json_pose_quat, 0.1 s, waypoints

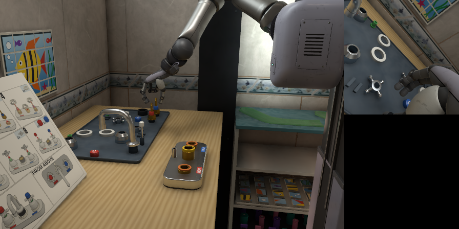R 491 -134 120, 0 1 -100, 99 -11 0, 36, tips 13 15 104, 20 64 105, 5 64 105, -8 34 56. Base. Camera 238 909 396, 17 -94 -29, -98 -18 1
{"arm": {"position": [0.491, -0.134, 0.120], "rotation": [0.003, -0.747, -0.665, -0.002], "gripper": 0.036, "thumb": [0.013, 0.015, 0.104], "index": [0.020, 0.064, 0.105], "middle": [0.005, 0.064, 0.105], "ring": [-0.008, 0.034, 0.056]}, "base": [0.000, 0.000, 0.000]}

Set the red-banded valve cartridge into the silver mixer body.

{"arm": {"position": [0.519, -0.230, 0.120], "rotation": [0.001, -0.849, -0.528, -0.003]}, "base": [0.000, 0.000, -0.001]}
